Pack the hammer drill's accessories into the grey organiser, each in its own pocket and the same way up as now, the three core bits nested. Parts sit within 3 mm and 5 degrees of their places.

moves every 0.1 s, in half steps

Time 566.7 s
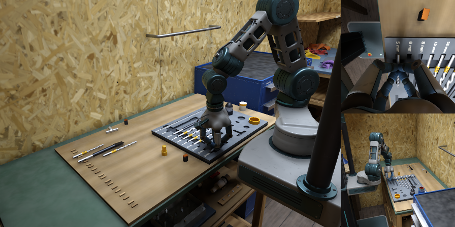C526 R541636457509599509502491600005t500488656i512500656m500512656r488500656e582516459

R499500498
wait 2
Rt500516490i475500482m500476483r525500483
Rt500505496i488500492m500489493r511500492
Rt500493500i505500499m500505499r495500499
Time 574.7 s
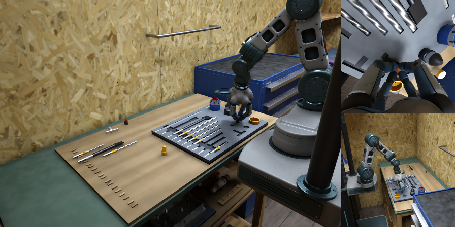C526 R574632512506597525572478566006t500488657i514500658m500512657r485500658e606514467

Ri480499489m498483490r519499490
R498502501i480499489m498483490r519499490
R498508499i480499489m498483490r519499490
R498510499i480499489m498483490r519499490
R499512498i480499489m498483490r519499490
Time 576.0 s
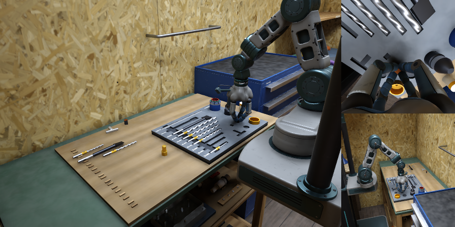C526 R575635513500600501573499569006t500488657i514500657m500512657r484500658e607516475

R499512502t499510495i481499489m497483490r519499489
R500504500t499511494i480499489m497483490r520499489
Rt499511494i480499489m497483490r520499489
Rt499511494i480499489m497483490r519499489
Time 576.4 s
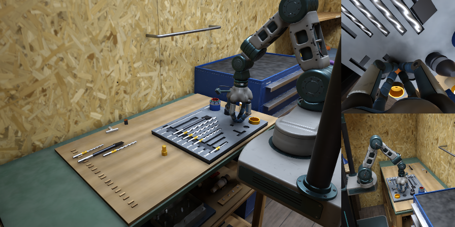C526 R574636513499600500572500569006t500488657i514500657m500512657r485500658e606517477

Rt499510494i480499489m497483490r519499489
Rt499508496i485499492m498487493r515499492
Rt500503499i495500498m499496498r505500498
Rt500499500i501500500m500501500r499500500
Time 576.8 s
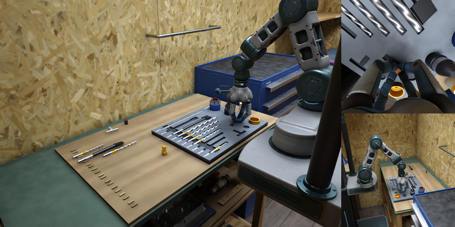C526 R574636513499600500572500569006t500487657i514500657m500512657r485500658e606517477

Rt500497500i503500500m500503500r497500500
Rt500495500i505500500m500505500r495500500
Rt500482500i517500499m500518499r483500499
Rt500480500i519500499m500521500r482500499
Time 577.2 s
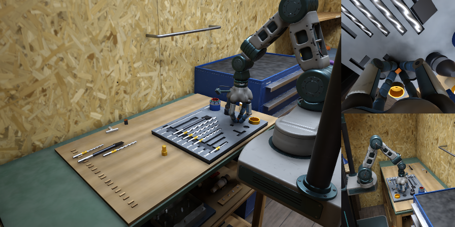C526 R574636513499600500572500569020t500480657i521500658m500519657r478500658e606517477

Rm500516500r486500499
Ri507500500r494500500
hold
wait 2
R500498500
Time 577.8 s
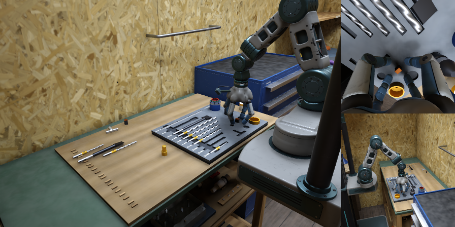C526 R574636513499600500572500569051t500465657i535500657m500535657r465500658e606517477

R500484500
R501464502
R502442508499496498500
R505428519501490498500
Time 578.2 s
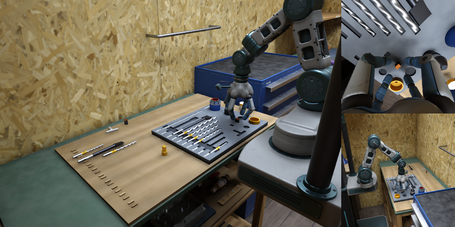C526 R575629513500600500572500570052t500465657i535500657m500535657r465500658e609515473

R519432551505476495500
R532448582507462490500
R540472605508450485500
R542492613508442483500
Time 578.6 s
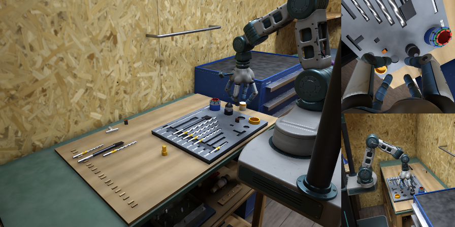C526 R581618528505600505552493585052t500464657i535500657m500535657r465500658e611514474

R545500614507440481500e480528555
R544504612507444481500
R539518595506454484500
R528534575504464486500
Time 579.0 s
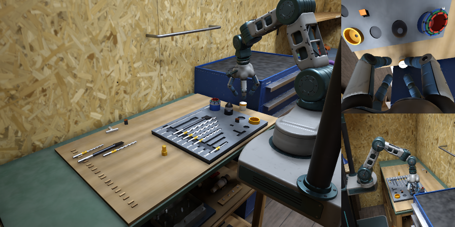C526 R590619551513598512514486598052t500464657i535500657m500535657r465500658e607520486

R515542546504476491500
R508540521504486493500
R504524505
R500508500
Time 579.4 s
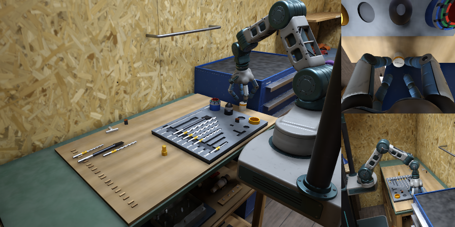C526 R592626557517597515501484599052t500464657i535500657m500535657r465500658e604524492

hold
hold
hold
R498518499
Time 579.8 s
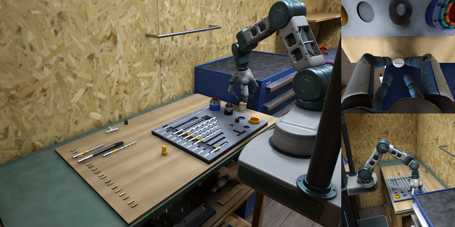C526 R592627557517597516501484599052t500465657i535500657m500535657r465500658e604524492

R496534499501500498500
R499540502
R501536504
R505528505
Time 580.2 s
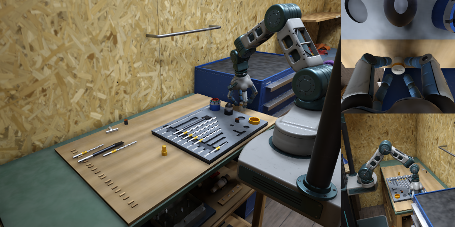C526 R592635557518597516501483599052t500464657i535500657m500535657r465500658e602527495

R503520503
R501510502
hold
hold
Rt500504501i495500500m500495500r506500500
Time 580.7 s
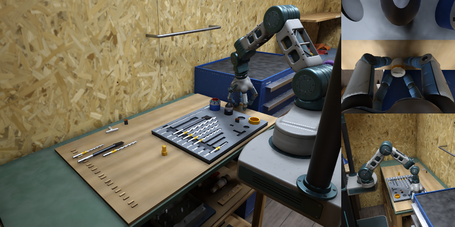C526 R592637558518597516501483599052t500465657i535500657m500535657r465500658e602528496

hold
Rt500504500i495500500m500495500
Rt500506500i495500500m500495500r506500500
Rt500506500i495500500m500495500r506500500
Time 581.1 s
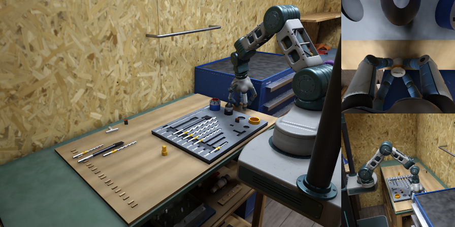C526 R592637558518597516501483599041t500469658i530500657m500530657r471500658e602528496

Rt500505500i495500500m500495500
Rt500506500i495500500m500495500
Rt500504498i495500498m500495498r506500497
Rt500509496i487500494m500487494r515500493
Rt500514493i479500489m500478489r523500489
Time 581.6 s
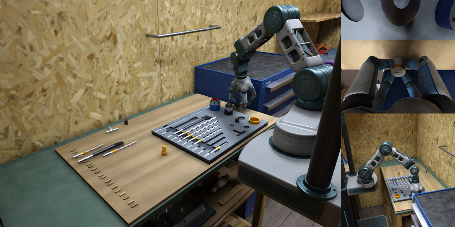C526 R592636558518597516501483599033t500474658i527500658m500526658r475500657e602528496

Rt500515493i477500488m500477488r523500488
R500500500m500478489
R500498500
R500486500r522500489
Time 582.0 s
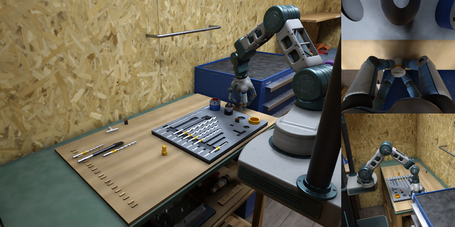C526 R592637558518597516501483599032t500475657i526500657m500526657r476500657e602528496

R499472498
R498452492501500502500
R497440482
R490436459498500507500
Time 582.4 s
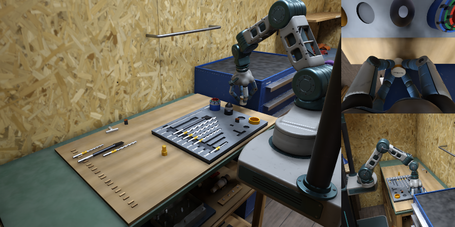C526 R592626555516597517501483598032t500475657i526500657m500526657r476500657e604523491

R484440436497500511500
R483458426496500514500
R484478428496500514500
R486492442495500512500
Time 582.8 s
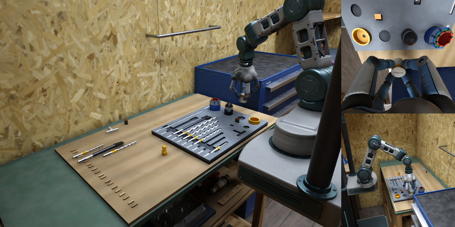C526 R588618541507599515503485599032t500475657i526500657m500526657r476500657e611516478

R488498449494500510500
R487506448494500510500
R486514442497500511500
R486530444497500511500e517502479
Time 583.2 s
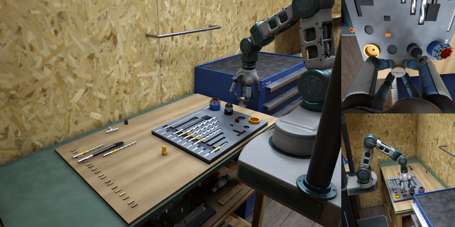C526 R585620529500599513504487599032t500475657i526500657m500525657r476500657e615514471

R488544451495500512500
R493546469496500509500
R496536487
R499520496499500502500
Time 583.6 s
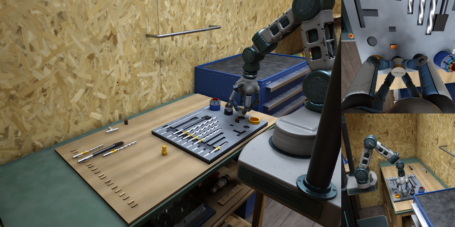C526 R583628524495599511504489599032t500475657i526500657m500525657r476500657e616515471

hold
R500500500
hold
hold
R502506499
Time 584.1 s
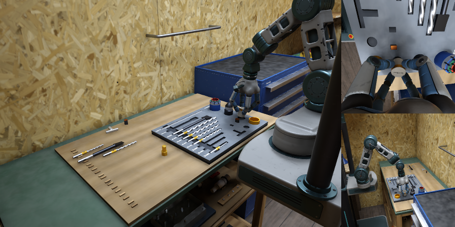C526 R583629523494599511505489599032t500475657i526500657m500526657r476500657e616515472

R504512499
R502514499
R502512499
R502508499501500496500
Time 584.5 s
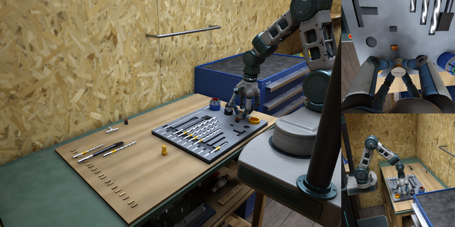C526 R584632523495599511505489599032t500475657i526500657m500526657r476500657e615516473

R502502499503500489500
R496502499507500479500
R491504498506500471500
R489506499506500471500
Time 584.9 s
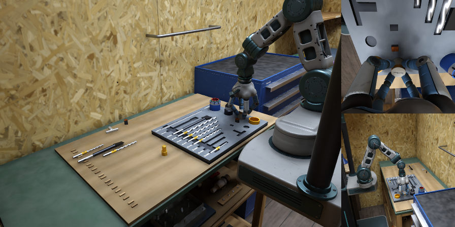C526 R583633523510598514502485599032t500475657i526500657m500525657r476500657e609516474

R491508498506500477500
R493506498505500488500
R498504499
hold
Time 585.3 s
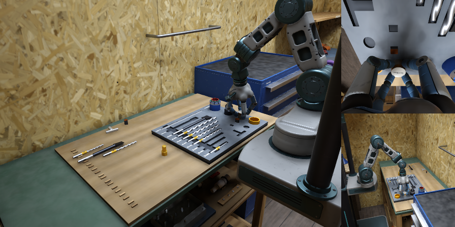C526 R582634523517597517501483598032t500475657i526500657m500526657r476500657e602517476

hold
R498502501t500510496i483501492m500483492r516501493
Rt500503499i494500498m500494498r506500498
Rt500499500i501500500m500501500r499500500
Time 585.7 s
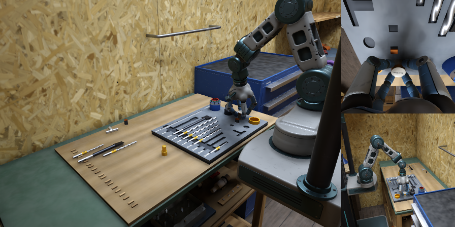C526 R582634523517597517501483598033t500474657i526500657m500526657r475500657e602517476

Rt500497500i503500500m500503500r497500500
Rt500495500i505500500m500505500r495500500
hold
Ri502500500m500502500
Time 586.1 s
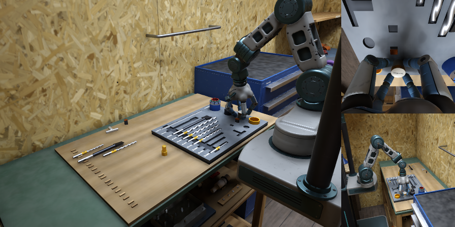C526 R582634523517597517501483598043t500469657i531500657m500531657r470500658e602518476

Ri501500500m500501500r498500500
R500496500t500499500
R500486500i501500500m500501500
R500474500t500499500r499500500
R500466500
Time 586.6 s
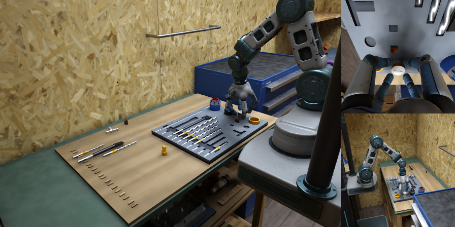C526 R582631523517597517501483598044t500468657i532500657m500532657r469500658e604517475

R500466500
R500478500
hold
hold
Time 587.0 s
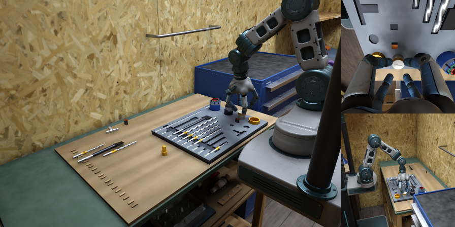C526 R582626523517597517501483598045t500468657i532500657m500532658r468500658e606515472

hold
R494484500t500505500i495500500m500495500r505500500
R483470499498500501500
R458468497497500503500t500505500m500495500r505500500
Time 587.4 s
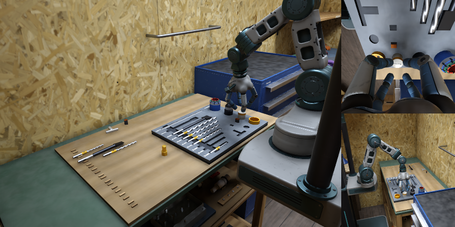C526 R580623523517597516501483599038t500472657i529500657m500529658r471500658e606514471

R431474497497502505500t500505500i495500500m500495500r505500500
R401482497498502507500t500505500i495500500m500495500r505500500
R384492495496502509500t500501499i498500499m500498499r503500499
R377498493495502512500t500506497i491500496m500490496r510500496
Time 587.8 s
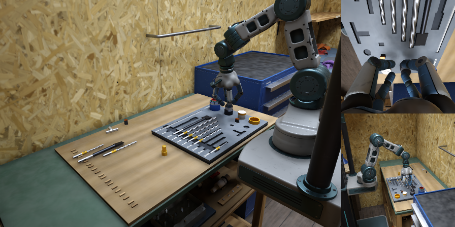C526 R561619522512598514503485599028t500477657i524500657m500524657r476500658e598515474

R377500493493504512500t500502499i496500498m500496498r504500498e441522525
R376500494492504515500t500506499i491500497m500491497r509500497
R378502495492504517500t500508497i488500495m500488494r512500494
R376502496492502517500t500509496i487500494m500487494r513500494
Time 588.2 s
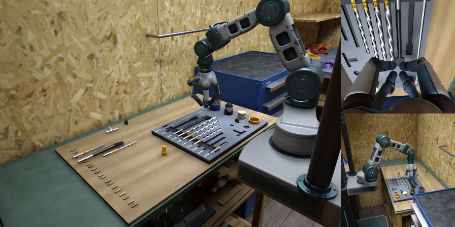C526 R535619521503600508507491599013t500483655i515500654m500515654r485500654e585520480

R376500496492502517500t500495503i507500504m500508504r492500504
R376500494493504519500
R376500494493504519500t500492504m500510505r489500505
R376500496493504519500
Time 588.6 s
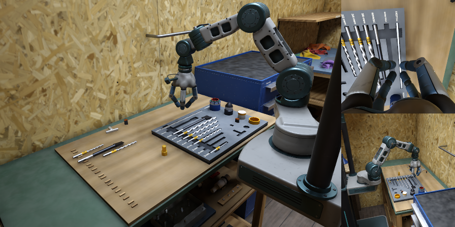C526 R508619519492600503511498599024t500478658i520500657m500521657r479500657e571525485

R376500496491504519500
R378500495490504517500e434544525
R376500496490504517500
R376502496492504517500
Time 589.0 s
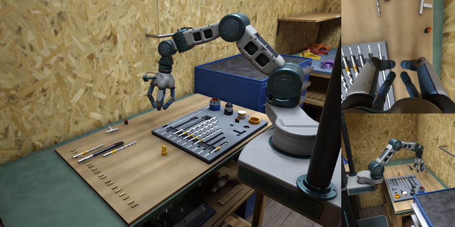C526 R482619518481598497513506599026t500478658i522500657m500522657r478500657e556534490

R376500496492504517500
R376500496492504517500
R376502496492504517500
R376510496492502515500
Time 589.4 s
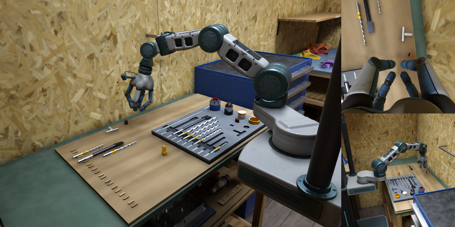C526 R455619517471595492515513598026t500478658i522500657m500522657r478500657e538544493

R381520497493502512500
R399534497495502512500
R424544497496502509500
R454544500498502507500
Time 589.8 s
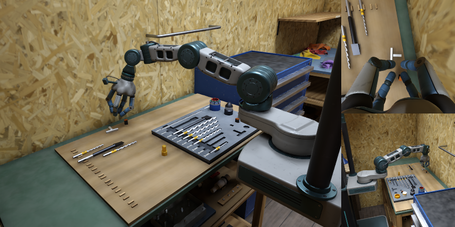C526 R434626515464593488515519597026t500478658i522500657m500522657r478500657e520559493

R478540502499502504500
R493524504
hold
R498500501501500502500
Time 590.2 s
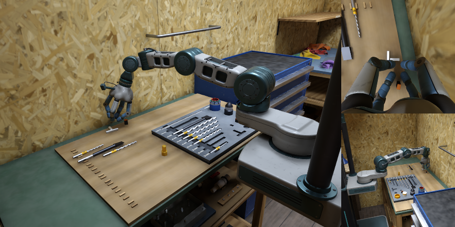C526 R432631516463592488516519597026t500478658i522500657m500522657r478500657e518563493

hold
hold
R487510491507502494500
R474522482513504488500
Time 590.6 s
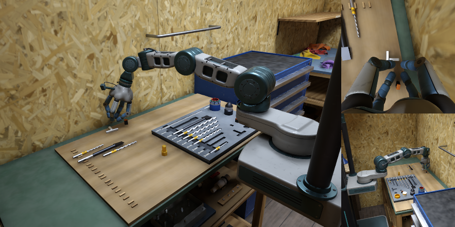C526 R431632516463592489517518597026t500478658i522500657m500522657r478500657e517564492

R471532479511504488500
R478534490509502493500
R487530499
R491522498
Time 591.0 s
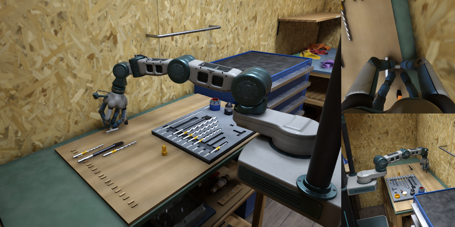C526 R426639513469595495519511598026t500478658i522500657m500522657r478500657e511570486

R495512497
R498504501
hold
hold
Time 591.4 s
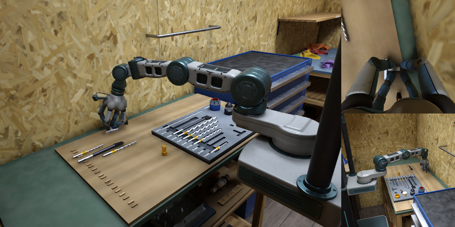C526 R426640513469595496519511598026t500478658i522500657m500522657r478500657e510571485

hold
Rt500506500i495500500m500495500r504500501
hold
Rt500506500i495500500m500495500r504500500
Rt500506500i495500500m500495500r500500499
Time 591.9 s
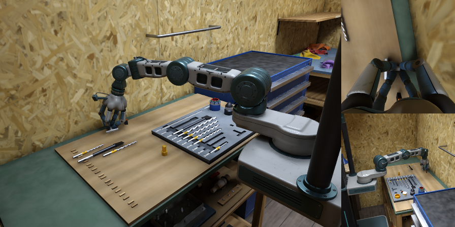C526 R426640513469595496519511598018t500482658i518500658m500518658r481500658e510571485

Rt500507499i495500500m500495500r500500499
Rt500507499i495500500m500499500
Rt500508499i495500500m500500499
R500504500t500507499i495500500
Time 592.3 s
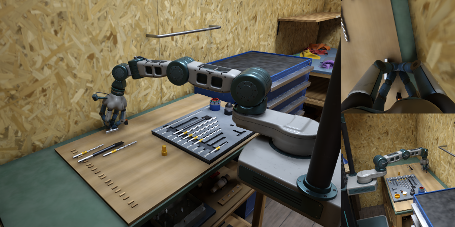C526 R426640513468595496518511598011t500488659i513500658m500517658r480500657e510571485

Rt500507499i494500500
Ri494500500
Rt500508495i491500494m500491496r508500496
Ri491500494
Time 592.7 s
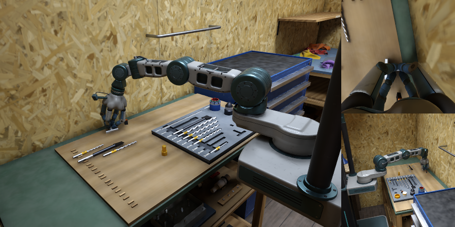C526 R426639512468595496518511598009t500489660i511500660m500517657r480500657e510571485

Rt500509496i490500494m500491497r510500497
Rt500509496i490500495m500493498
R501506496t500510496i489500494m500493497r509500497e502502501
R503508482t500511494i487500493m500492496r510500495e509490502
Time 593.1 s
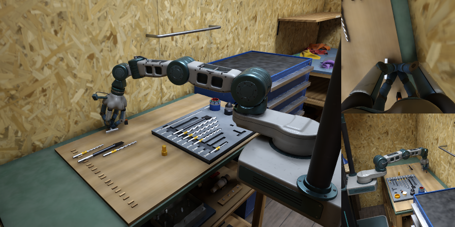C526 R426639513468595496518511598002t500490659i510500658m500511656r483500657e510570486

R506506469i486500493m500491496r511500495e516480498
R510506456499500498500t500512494i485500492m500490495r512500494e518474491
R509508452t500513493i484500491m500489494r513500493
R509508458t500514492i483500490m500488493r515500492
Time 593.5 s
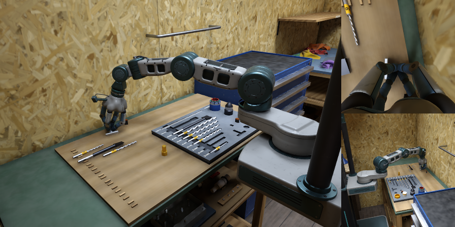C526 R427639505468595496519510598002t500490659i510500658m500511656r483500657e514565484

R508508471t500515492i482500489m500487492r516500492
R504508484t500516491i481500488m500486492r517500491
Ri480500488m500485491r518500491
R503508497t500517490i479500486m500484490r519500489
Rt500518490i478500486m500482490r520500489
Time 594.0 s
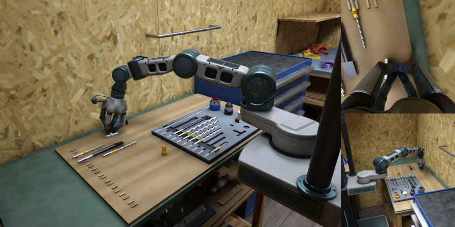C526 R428639502468595496519510598002t500490659i509500658m500511656r483500657e515563483

Rt500519489i477500485m500481489r521500488
Ri477500485m500481488
Rt500510493i486500490m500489493r514500492
Rt500492499i504500497m500505499r500500498
Rt500486499i517500499m500515501r490500500
Rt500486500i517500501m500517503r488500502
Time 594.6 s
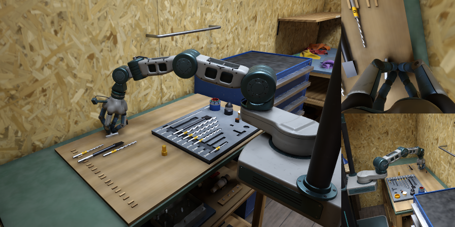C526 R428640502469595496519511598018t500481657i517500656m500518656r480500656e515563483

Rt500484500r486500503
Rt500491499m500506501r493500501
Rt500497500r494500502
R500500500r495500502
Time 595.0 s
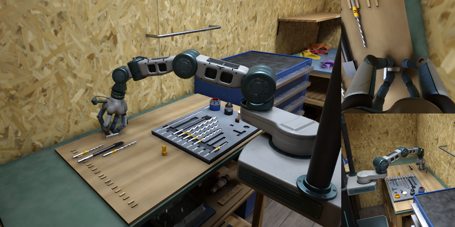C526 R428640502469595496519511598037t500471657i527500658m500527657r475500656e515563483

R500490500t500499500i499500499m500499499r497500501
R501476498499500498500t500501500i501500500m500501500r497500501
R506464492503500489500m500501500r499500500
R513460486507500479500r501500500
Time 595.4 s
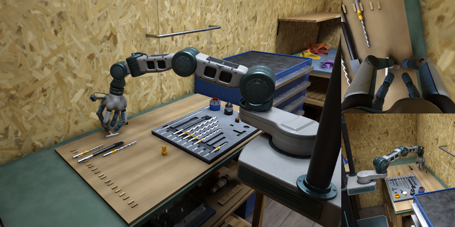C526 R429636501472596496519509598037t500472657i527500657m500527657r472500657e514561482

R519472478507500473500
R521486479508502471500
R520498482507502473500
R513506482505500480500
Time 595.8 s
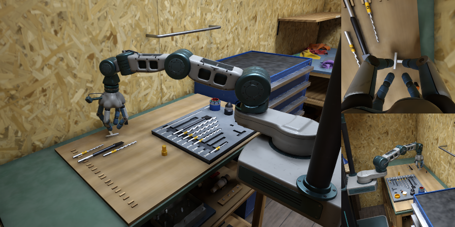C526 R434632497492600501521500598037t500472657i527500658m500528657r473500657e508561475

R509506489503500489500
hold
hold
hold
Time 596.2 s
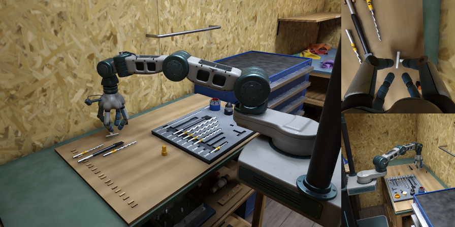C526 R435633496495600502521499598037t500472657i527500658m500528657r473500657e506562472

R492510494500510500500
R485522490500518500500
R485532490500516500500
R493536496500508500500
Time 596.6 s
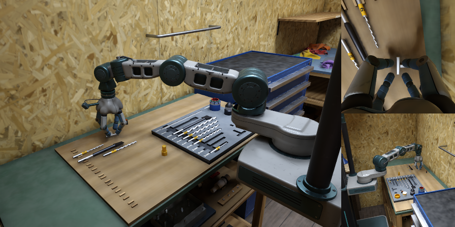C526 R432638494495600502530499595037t500472657i527500658m500528657r473500657e504566470

R498530501
R498522501
hold
R501504502
hold
